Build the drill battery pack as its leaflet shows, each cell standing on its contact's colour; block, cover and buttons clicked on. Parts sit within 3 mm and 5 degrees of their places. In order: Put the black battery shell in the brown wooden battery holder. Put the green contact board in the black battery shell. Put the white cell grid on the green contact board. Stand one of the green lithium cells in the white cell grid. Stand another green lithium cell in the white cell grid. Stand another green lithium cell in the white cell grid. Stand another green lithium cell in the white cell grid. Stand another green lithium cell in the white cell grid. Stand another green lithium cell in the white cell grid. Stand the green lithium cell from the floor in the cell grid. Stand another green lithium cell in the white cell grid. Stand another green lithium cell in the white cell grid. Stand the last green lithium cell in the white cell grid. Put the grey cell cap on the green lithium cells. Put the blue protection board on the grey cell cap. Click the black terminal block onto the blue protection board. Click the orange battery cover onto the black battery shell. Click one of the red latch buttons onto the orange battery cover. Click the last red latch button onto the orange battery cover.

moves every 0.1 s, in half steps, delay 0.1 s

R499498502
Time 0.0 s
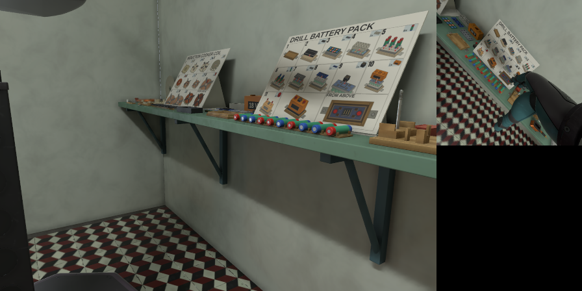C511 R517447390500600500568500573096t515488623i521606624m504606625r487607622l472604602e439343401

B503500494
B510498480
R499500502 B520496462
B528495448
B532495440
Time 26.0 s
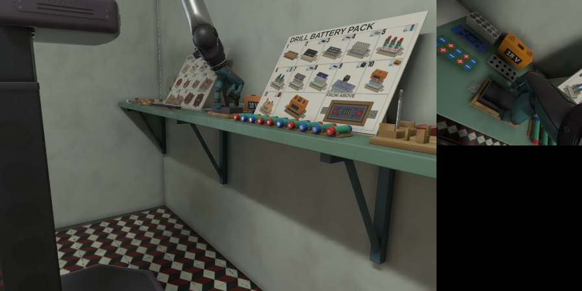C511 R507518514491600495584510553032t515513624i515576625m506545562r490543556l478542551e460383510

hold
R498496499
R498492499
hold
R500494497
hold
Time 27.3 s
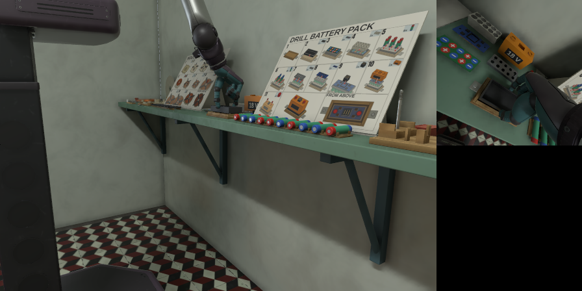C511 R506518514491599495584511553032t515513624i515576625m506545562r490543556l478542551e460382509

R498508499
R500506497
hold
hold
Rt501515498i502488498
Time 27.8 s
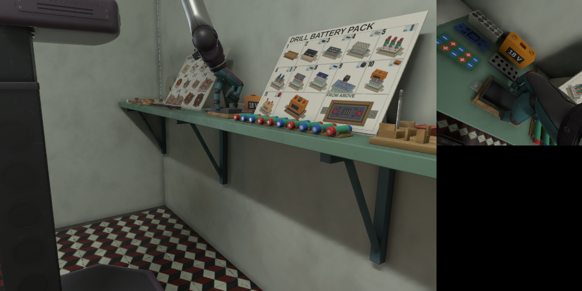C511 R506520514491599495584511553032t515513624i515576625m506545562r490543556l478542551e460383510

Rt500505500i500496500
Rt500499500i500501500
Rt500497500i500503500
Rt500496500i500505500
hold
Ri500505500
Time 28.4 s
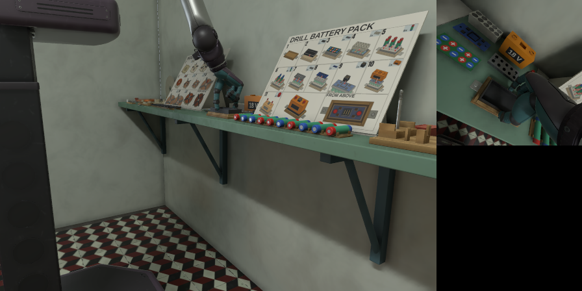C511 R506520514491599495584511553037t515509624i515577625m506545562r490543556l478542551e460383510

Rt500501500i500504500m500499503r500499502l500499501
Rm500499505r500498503
Rm500499505l500499501
Rt500501500m500500506r501498503l501499505
Rm500500506r500500506l501499504
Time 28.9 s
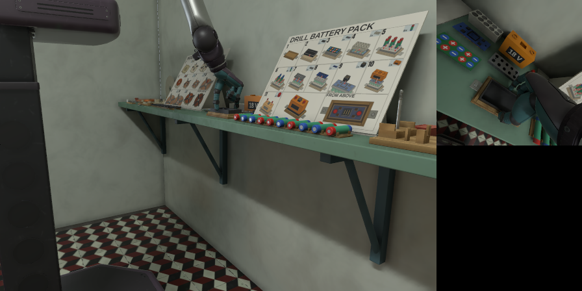C511 R506520514491599495584511553039t515509624i515583625m506544567r490541559l478541552e460384510

Rm500500505r500500505
Rm500500503l500500502
Rr500500502
R498486499m500500501r500500502l500500502
R498462499
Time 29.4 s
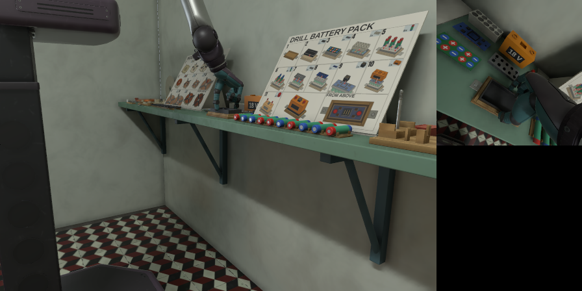C511 R506520514491599494584511553039t515510624i515583625m506544574r490540565l478540557e460384510

R495454516501500498500l501500502
R487468548504498495500
R478488579505496494500t500503500i500496500
R474500601506496492500t501508500i501491500m500500498r500500498l500500499
R473504608506496492500t500503500i500496500m501500500r500500499l500499500
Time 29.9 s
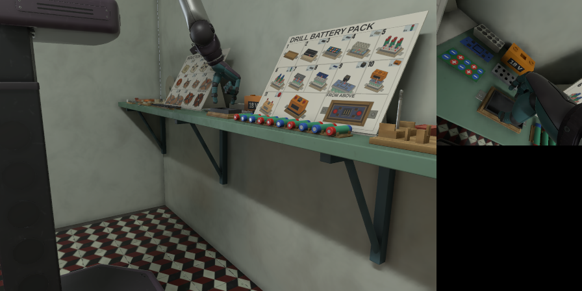C511 R504514523493600496583508555036t515511624i515581625m506543574r490540566l479540559e455379510

R472504609506496492500t500499500i500503500m500500501r500500501e428528556
R474502603506496492500r500500501
R476502587503496492500t500498500
R483500562
R490500533502498497500
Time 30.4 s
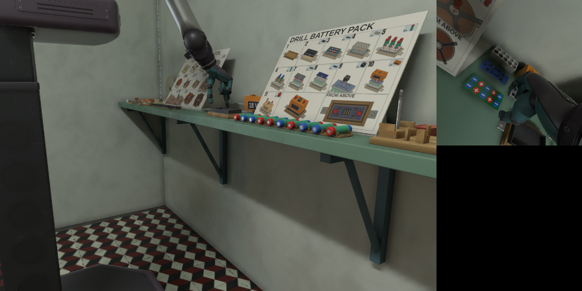C511 R499515545499600499582501557036t515512624i515582625m506543575r490540566l479539559e441384521

hold
hold
hold
hold
R495512494500508500500
R493528490500514500500
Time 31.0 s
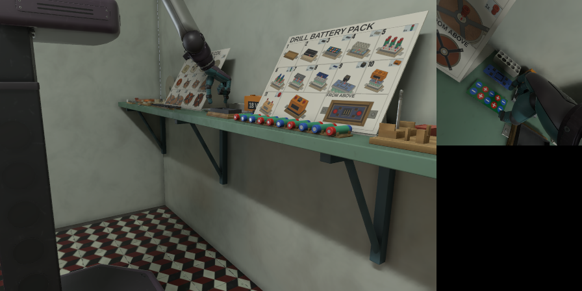C511 R499515548500600500582500558036t515512624i515582625m506543575r490540566l479539559e438385523

R491544488500514500500
R496550492
R498538496
hold
hold
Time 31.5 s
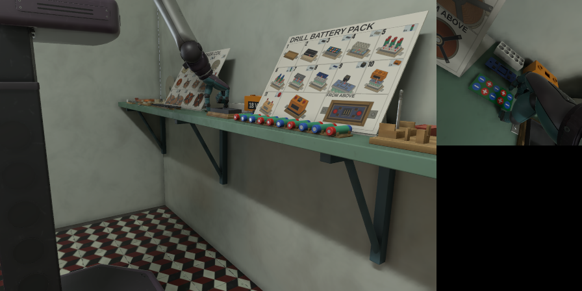C511 R498524547500600500586500552036t515512624i515582625m506543575r490540566l479539559e435394528

Rt500507500i500494500
Rt500503500i500497500
Rt500508500i500493500m500500498r500500499l500501499
Rt500504500m500500499r500500501l500500501
hold
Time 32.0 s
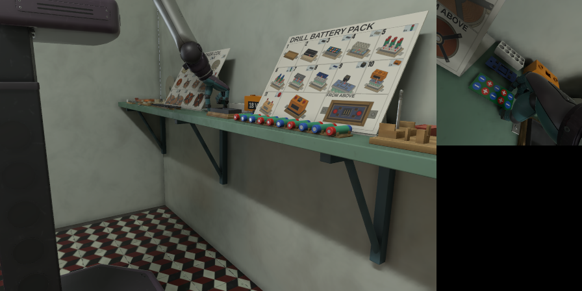C511 R497524547500600500586500552028t515517624i515577625m506544574r490540565l478539559e435394528

Rm500500501r500500501l501500501
Rt500507499i501493499m500500499r500500498l501501498
Rt501513498i502487498m500500497r500500497
Rt501514498i502487498r500500497l501500497
Rt501515498i501486498m500500497r500500497l500500497
Rt501515497m500500497r500500497
Rm500500497r500500497l500500498
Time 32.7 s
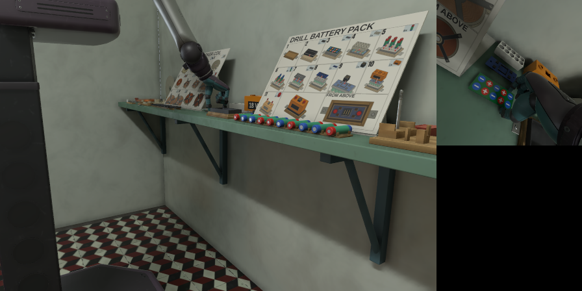C511 R497524547500600500586500552025t515519625i515575625m506544570r490540563l479540556e435394528

Rt501514497i502485497m500500497r500500497l501501498
hold
Rm500500497r500501497l500501498
R500480497
R498448499m500500497r500501498l500500498
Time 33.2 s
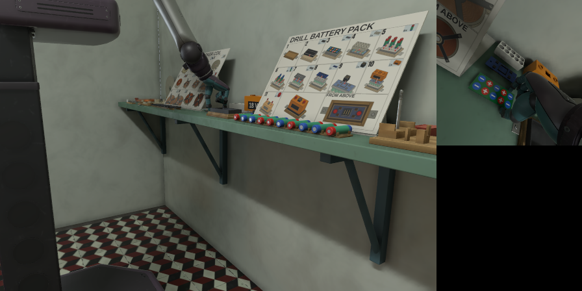C511 R498524547500600500586500552025t515519624i515575625m506544565r490540559l479541553e435394528

R505432481498500499500
R513444450497500498500
R523464417492498497500m500502499r499501499l500501499e517466478
R531476400491498496500e526478479
R531478393491498496500e529478479
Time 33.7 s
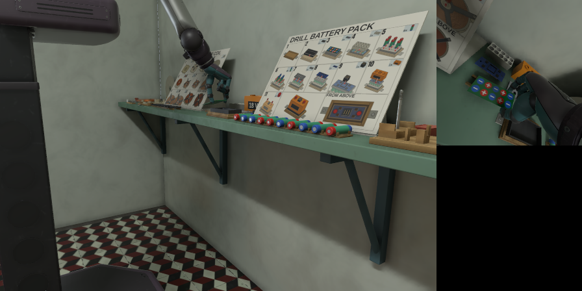C511 R500514538501600498585500552026t515519624i515575625m506545563r490542557l478541551e436385523

R532478391492498494500r500502499
R533478390492500494500
R532478391492500494500
R529486402492500497500
R521502423494498498500
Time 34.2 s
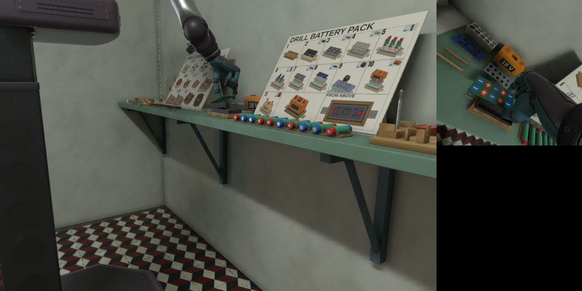C511 R507509515506599491585500553026t515519624i515575625m506546563r490543556l478542551e443381518

R513512450
hold
R501504488498500499500
hold
hold
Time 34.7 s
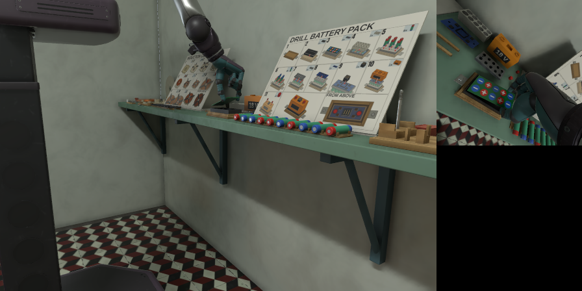C511 R510511507506599489585501553026t515519624i515575625m506546563r490543556l478542551e448382517

hold
R498500499
R498504499503500500500
R500508497504502501500
R501512496506502502500
R501512496506502502500
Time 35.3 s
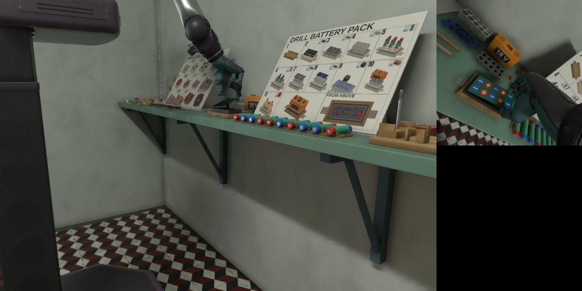C511 R510511507507599490585500553026t515519624i515575625m506546563r490543556l478542551e448383517

R501512496
R500512497
R498512499
R500510500e496518512
R501510498e496518512
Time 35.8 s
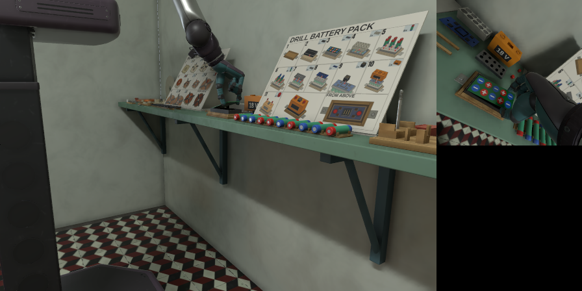C511 R510514506506600492585500552026t515519624i515575625m506546563r490543556l478542551e451386517

R500510497e498516509
R500512497e504514505
R500512497
hold
hold
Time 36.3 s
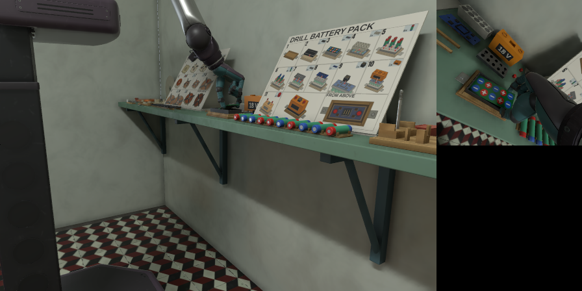C511 R510517507506600492585499552026t515519624i515575625m506546563r490543556l478542551e451389519

Rt502514498
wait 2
Rt501507499i500493499
Rt499500500i500501500
Rt500498500i500502500
Rt500496500i501504500
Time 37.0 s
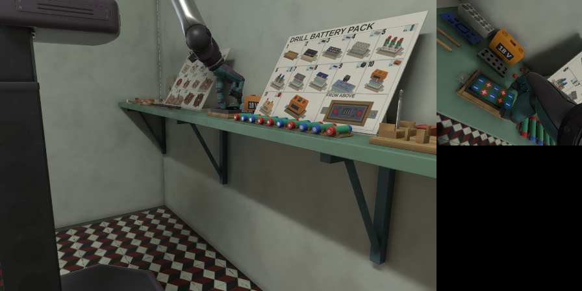C511 R510517507506600492585499552028t515518625i515576625m506546563r490543556l478542551e451390519

Rt500496500i500504500
Ri500503500m500500501
Rm500499505r500500503l500499501
Rm500498507r500499504l501498505
Rm500498508r500497507l500498504
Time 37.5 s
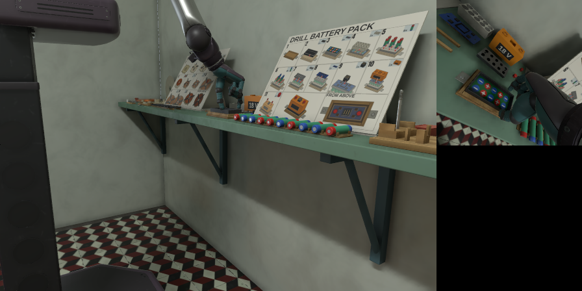C511 R510517507506600492585499552034t515514625i515580625m506545564r490543556l478541551e451389519

Rm500500506r500498504
Rm500500504r500500502l501498503
Rr500500502l501499503
Rm500500501
Rm500500501r500500502
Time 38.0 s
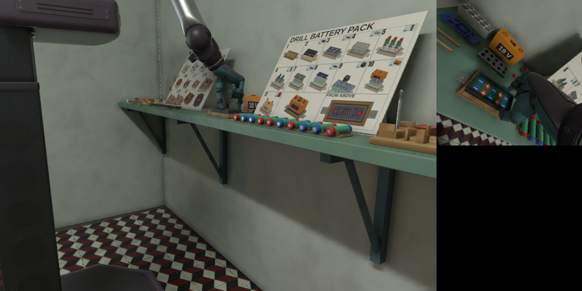C511 R510517507506600492585499552033t515513625i515580625m506543573r490541563l479538557e451389519

R500494497t500497500i500503500r500500502l500500501
R500474497
R498456503501500498500r500499501l500501501
R490460533505500496500r500499501l500501501
R482480570509500492500
R478496599513498490500
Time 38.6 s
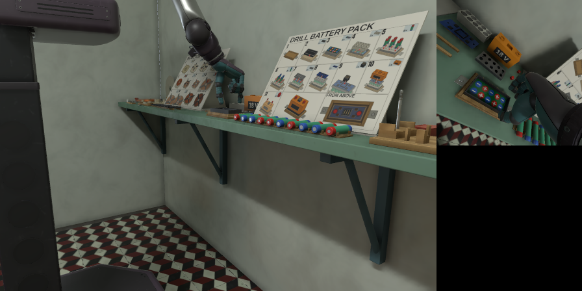C511 R510512508506600493585498552038t515511625i515583625m506543574r490540566l479539559e449384518

R478504611514498488500
R486504618515498486500e426538544
R496504618515500486500e430544542
R511504618514500488500e443544535
R522504617513498490500
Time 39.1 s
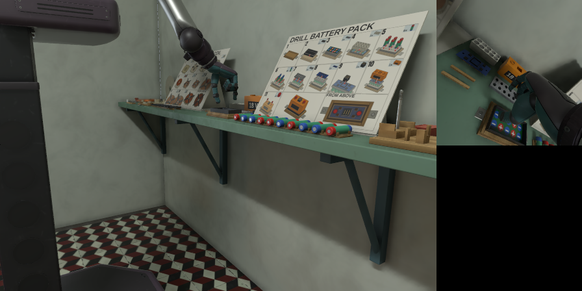C511 R507512532515599503584486552038t515510625i515583625m506543574r490540566l478539559e434390526

R531504614512498491500
R537502613512498491500
R540500613512500491500
R541500609510500490500
R536500598510498490500
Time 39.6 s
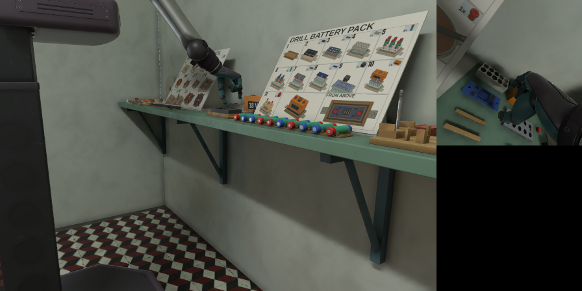C511 R514513558521597511582476551038t515510625i515583625m506543574r490540566l478539559e430399531

R530500580509498492500
R517500550
hold
hold
hold
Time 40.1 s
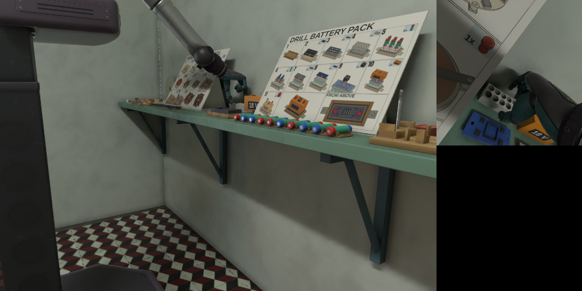C511 R520514574526595516581470551038t515510625i515583625m506543574r490540566l478539559e428408533

hold
R506514499
R509532502
R512544504
R510544503
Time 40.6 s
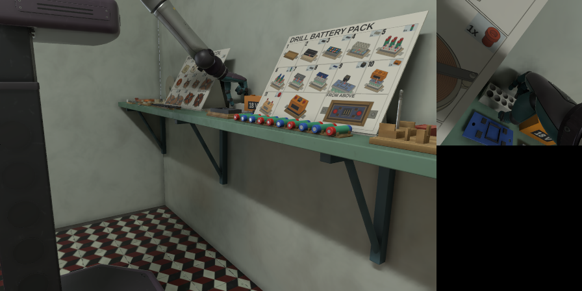C511 R521517574526595516581469551038t515510625i515583625m506543574r490540566l478539559e429410534

R506530502
R503514500
Rt500506500i500495500
Rt500510500
Rt500510500i500495500
